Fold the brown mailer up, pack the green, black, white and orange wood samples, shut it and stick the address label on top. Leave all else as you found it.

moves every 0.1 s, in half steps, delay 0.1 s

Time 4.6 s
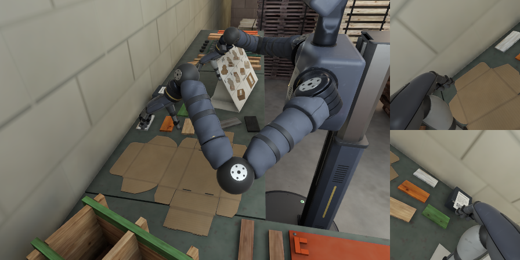C535 R512629540500600500404500528096t515488623i521606624m504606625r487607622l472604602e582611593 L468625434500600500596500473096t515512623i521394624m504394625r487393622l472396602e522620366

hold
R500494500 L500494500
R500480500e500482500 L500480500e500482500
R500464500e500464500 L500464500e502464499
R502456499e500456500 L502454499e500456500
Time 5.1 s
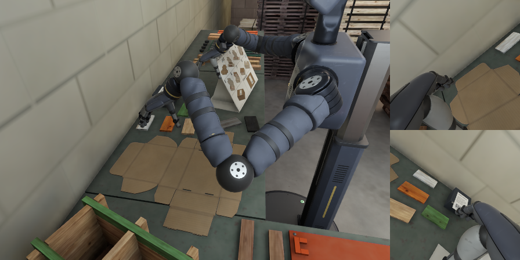C535 R512626540500600500404500528096t515488623i521606624m504606625r487607622l472604602e582609593 L468621434500600500596500473096t515512623i521394624m504394625r487393622l472396602e521618366

R502456499e500458500 L502456499e500458500
R500462500e503460500 L500462500e502460499
R498478501e503472500 L498478501e502472499
hold
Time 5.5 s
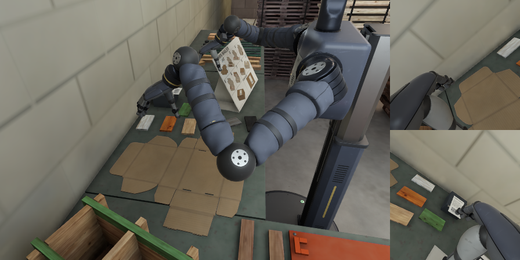C535 R512617540500600500404500528096t515488623i521606624m504606625r487607622l472604602e582599593 L468612434500600500596500473096t515512623i521394624m504394625r487393622l472396602e521608366

hold
hold
hold
hold
R494522463501496502500 L499528490501510502500
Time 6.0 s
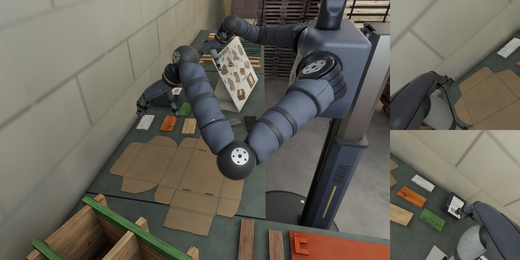C535 R512617540500600500404500528096t515488623i521606624m504606625r487607622l472604602e582598593 L468612434500600500596500473096t515512623i521394624m504394625r487393622l472396602e522607366

R487548427500492503500 L496556480501518504500
R482558415500484506500 L492566475502520506500
R482558418501476510500 L492566475504522505500
R483558425502474511500 L493564480504522505500
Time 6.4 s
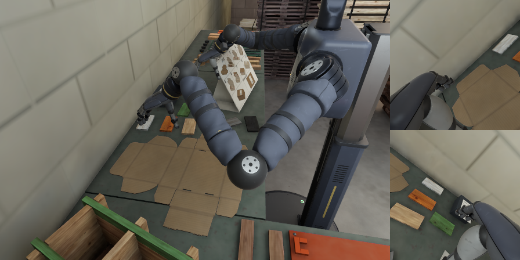C535 R510626527498600500402498521096t515488623i521606624m504606625r487607622l472604602e576604588 L467622430498600501593503462096t515512623i521394624m504394625r487393622l472396602e529610359

R484558429499474511500 L494562481502522506500
R483560428499472511500e488536474 L493564480502520506500
R480560425499472511500e486534472 L492566478504520505500
R480560425499472511500e485536468 L489566478504522505500
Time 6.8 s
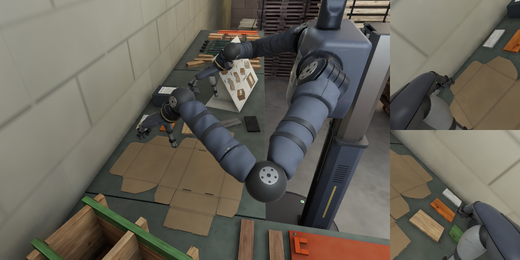C535 R505639511490599499401490500096t515488623i521606624m504606625r487607622l472604602e571613581 L465637426494600504585507447096t515512623i521394624m504394625r487393622l472396602e538612352

R481554432501474510500e487534469 L490560479502520506500
R489534459501484507500e493520480 L494536490501512504500
R495510488
hold
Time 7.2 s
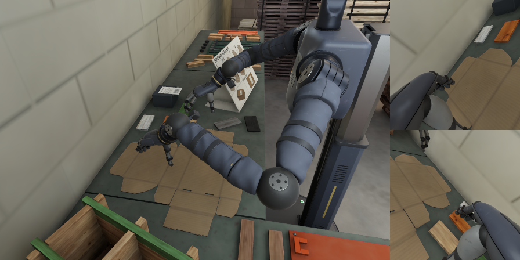C535 R501650496483599498403483483096t515488623i521606624m504606625r487607622l472604602e568619575 L463649422492599507576511436096t515512623i521394624m504394625r487393622l472396602e543614349

hold
hold
hold
B496500502
